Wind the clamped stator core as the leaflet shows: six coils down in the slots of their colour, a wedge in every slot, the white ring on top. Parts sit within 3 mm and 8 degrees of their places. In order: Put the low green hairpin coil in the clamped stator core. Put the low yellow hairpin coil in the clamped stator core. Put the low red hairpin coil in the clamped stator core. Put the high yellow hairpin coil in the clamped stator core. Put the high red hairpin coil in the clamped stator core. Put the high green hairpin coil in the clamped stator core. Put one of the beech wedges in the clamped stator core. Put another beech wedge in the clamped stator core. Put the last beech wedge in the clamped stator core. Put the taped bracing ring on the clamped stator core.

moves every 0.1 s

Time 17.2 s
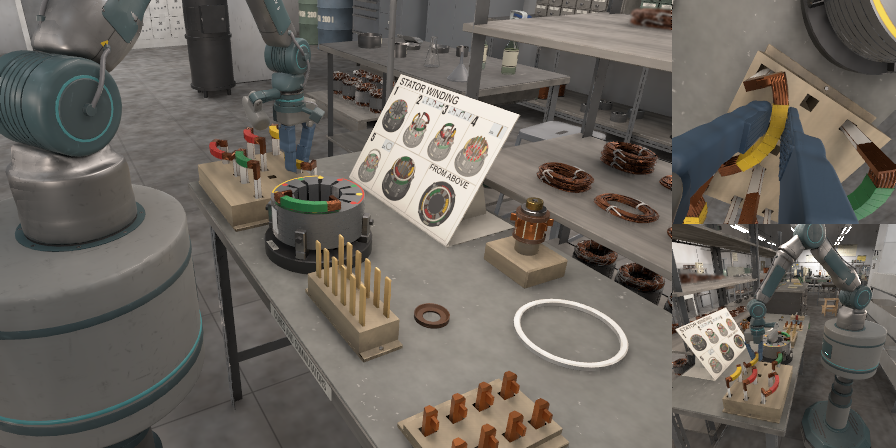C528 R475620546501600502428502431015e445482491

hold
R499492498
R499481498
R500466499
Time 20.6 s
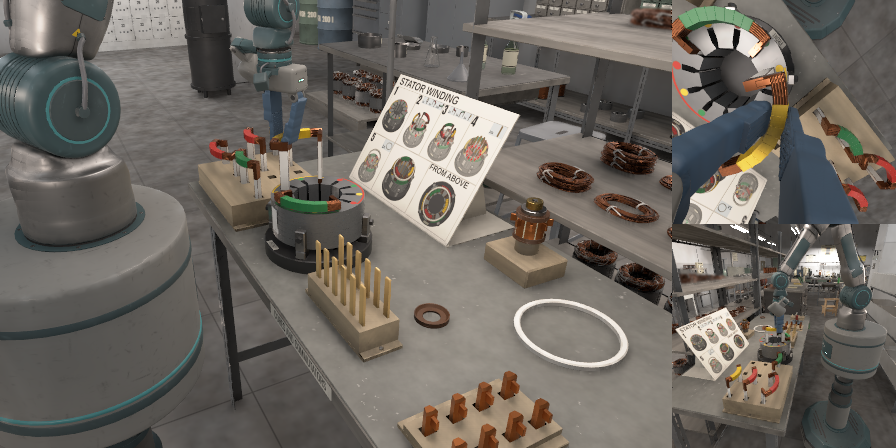C528 R472592511501600501415500553015e434457459

R500508499
R500519499
R500525500
R500526500
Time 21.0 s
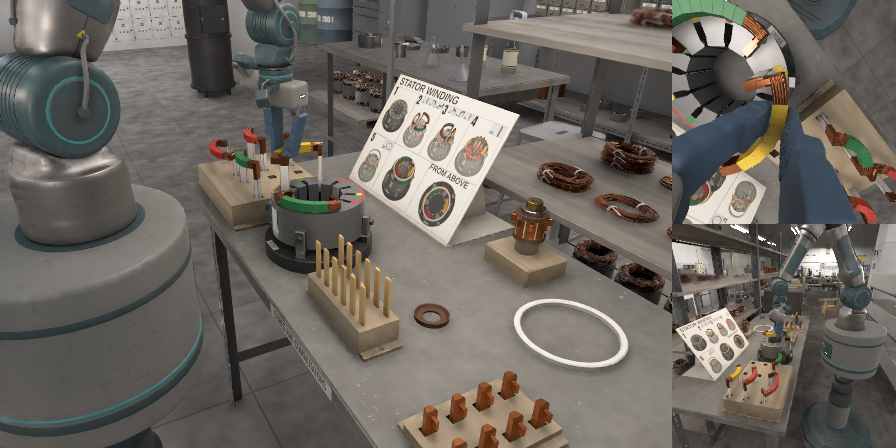C528 R472602511501600501415500553015e438460464

R499526499500500499500
R500525499
R500519499
R500512499
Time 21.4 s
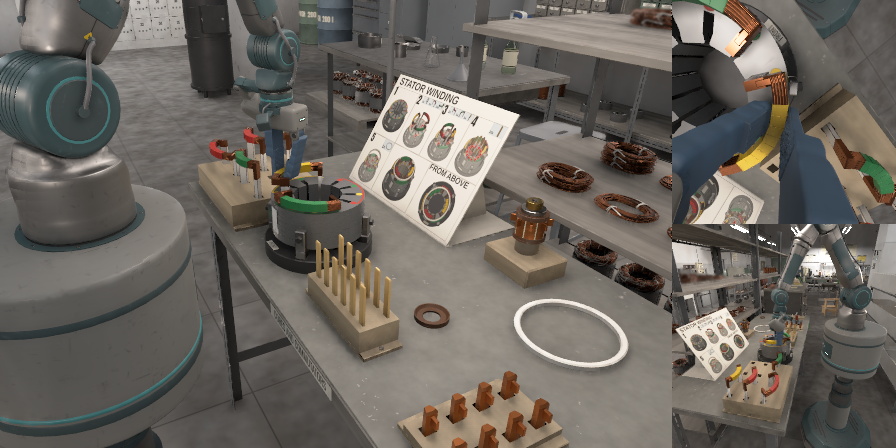C528 R472612511501600501415500553015e443465471

R500505499
hold
hold
hold
R499498500500500500514
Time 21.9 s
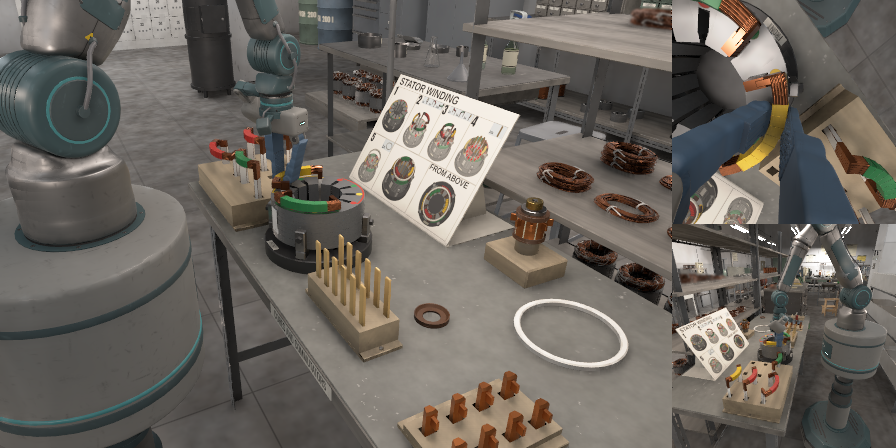C528 R472613511501600501415500553015e443466472

R498497500500500500511
R498489500
R498480501
R495469504500497499500
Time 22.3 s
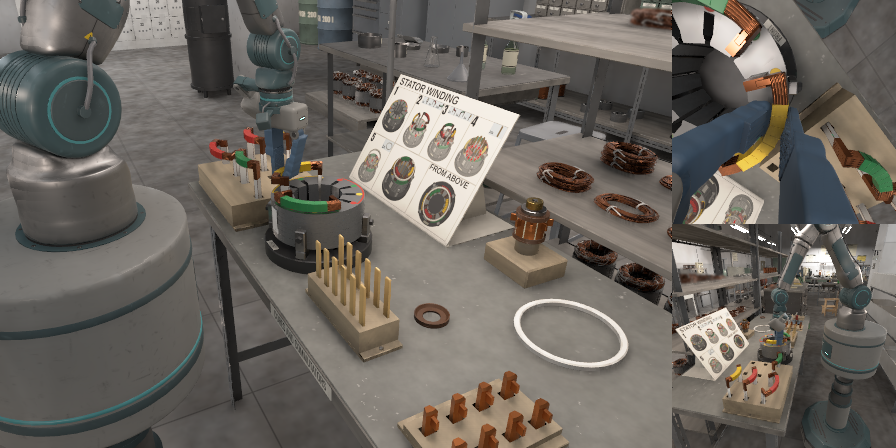C528 R472610511501600501415500553015e442464470

R490463509500493499500
R480463521501485500500
R471470530500477500500
R467480535499473500500
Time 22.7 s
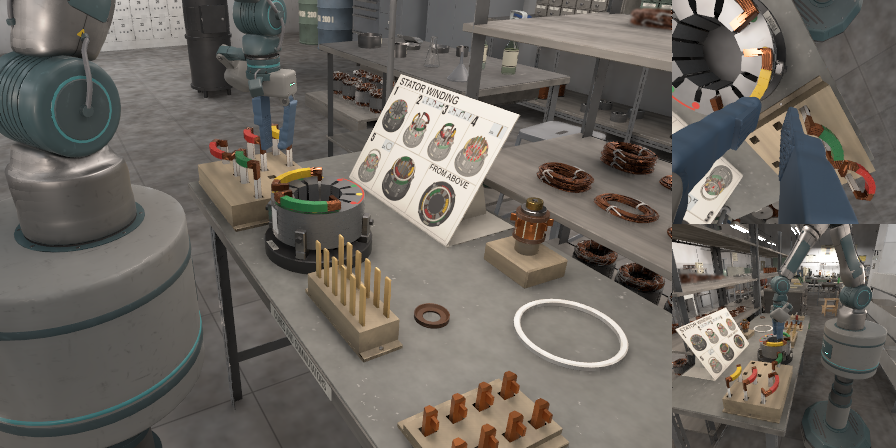C528 R464595520502600501406501534026e432459465

R465487537499471500500
R463492537500470501500
R463496537500470501500
R463500538500469501500
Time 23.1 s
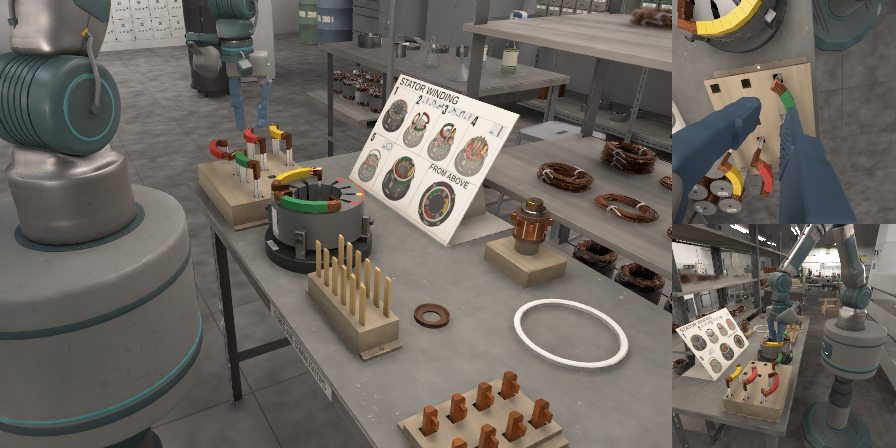C528 R449592536502600500400502491026e425460472

R463503538501469501500
R464509537501471500500
R466516535501472500500
R471527530500475501500
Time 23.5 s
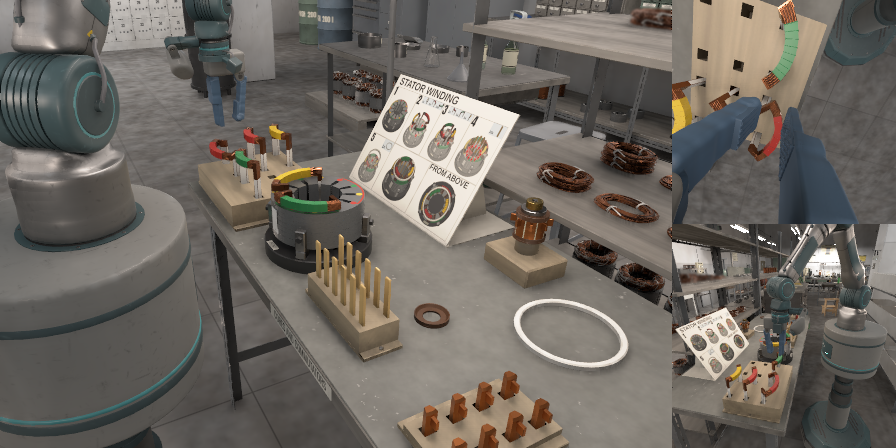C528 R434596553502600501414502448026e420467483

R476535524500480501500
R485541515501488500500
R493541506501494500500
R499535501
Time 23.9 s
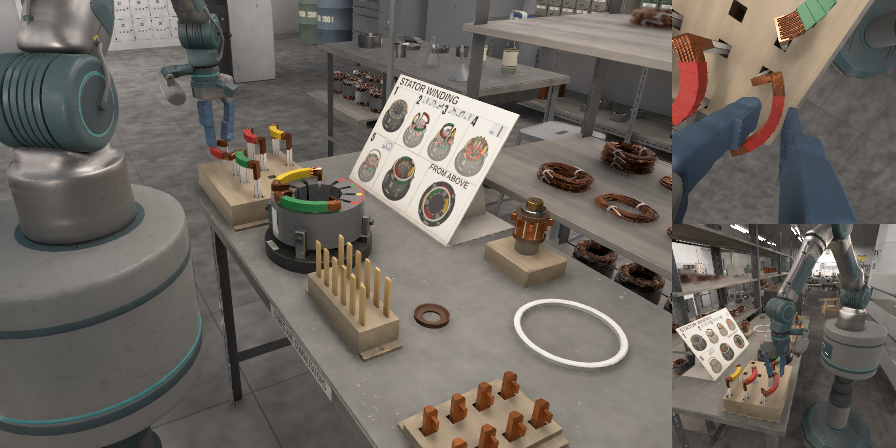C528 R427613561502600500427502432026e418478496

R501526500501499501500
R501513499
R500503498501500500500
hold
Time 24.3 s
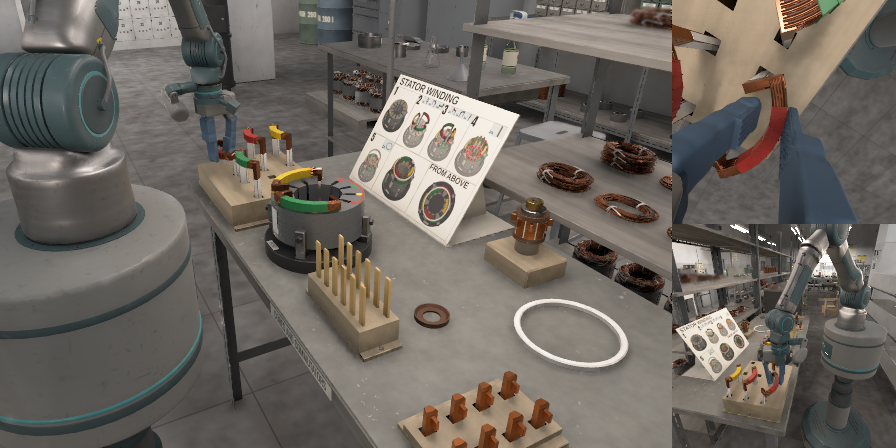C528 R427620562501600501427501431026e418482500

hold
R500499499500500500474
hold
hold
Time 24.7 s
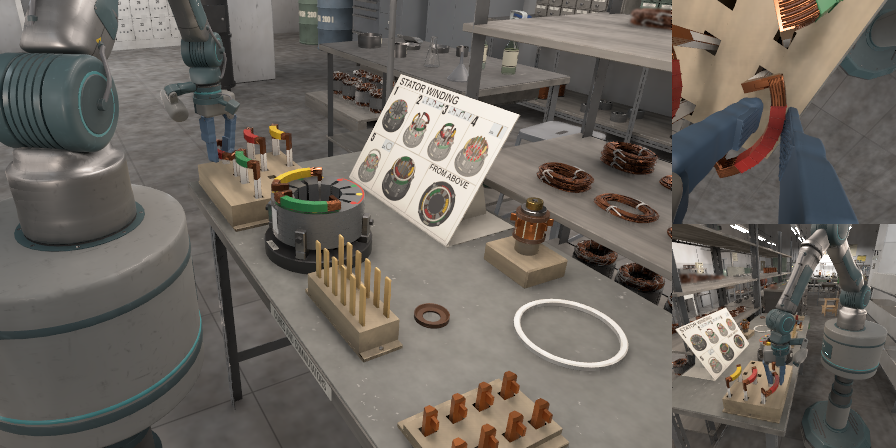C528 R427620562501600501427502431017e418482500

hold
R500496498
R500485499
R500470499
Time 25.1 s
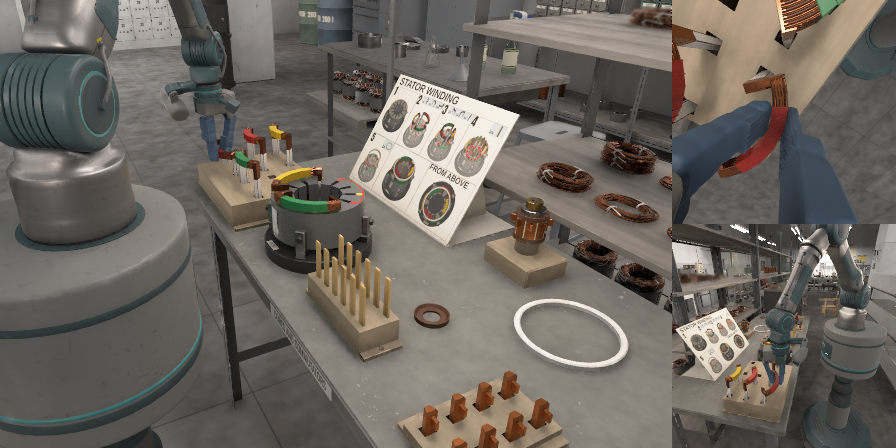C528 R427620562501600501428502431015e418481499

R500455498
R500446498
R500442499
R502443499501502500500
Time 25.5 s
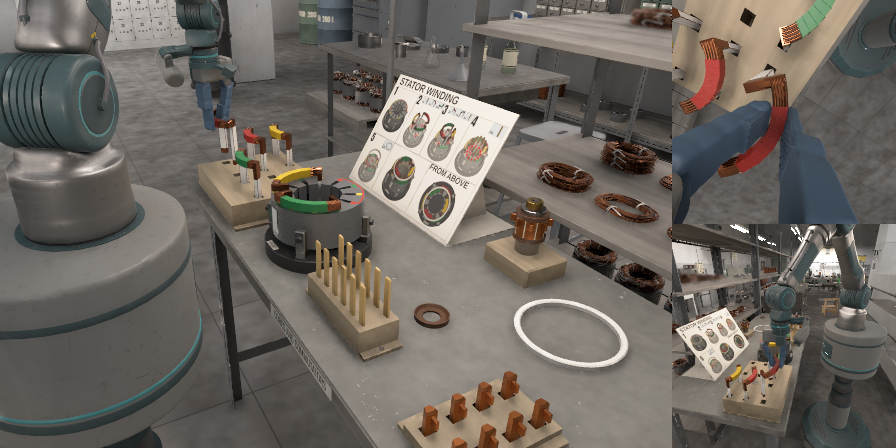C528 R427597561501600501427502431015e417470488

R507447496500508500500
R515451491500516500500
R525458485500528500500
R534466479500537500500
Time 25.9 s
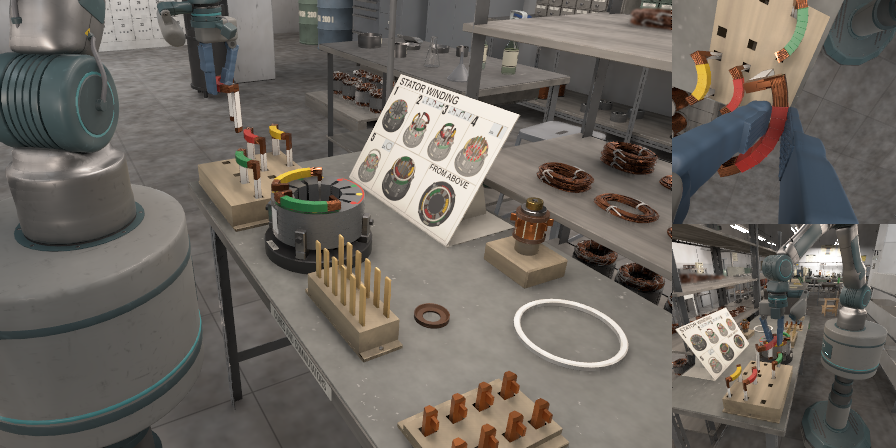C528 R433577558501600501412501452015e418462477

R538474477500542500500
R539481476500544500500
R539486476500545500500
R539490476500545499500
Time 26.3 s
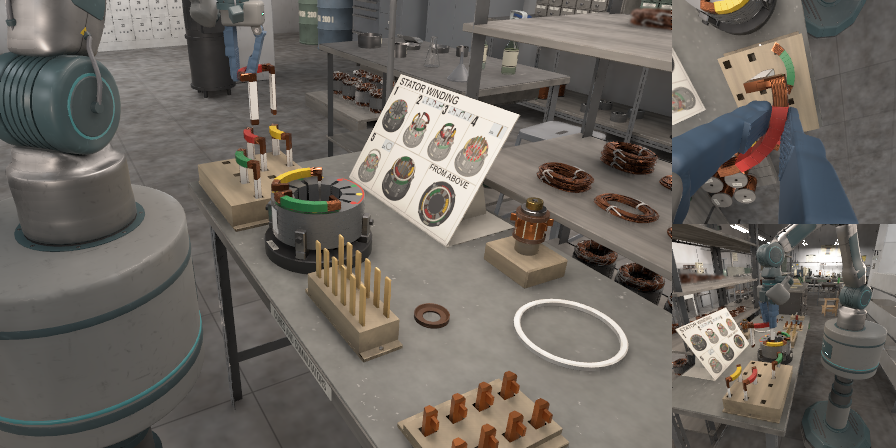C528 R450568548500600500401500515015e423458468

R539492476500544499500
R539494476500544499500
R539495476500545500500
R539496476500544500500
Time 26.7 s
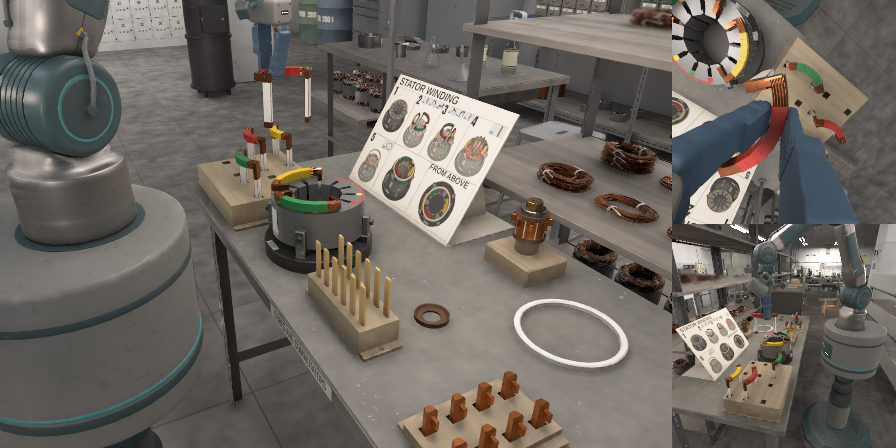C528 R466566538499600500432499574015e428457462

R539498476500544499500
R539499476499544499500
R539500476499544499500
R539502477500544499500
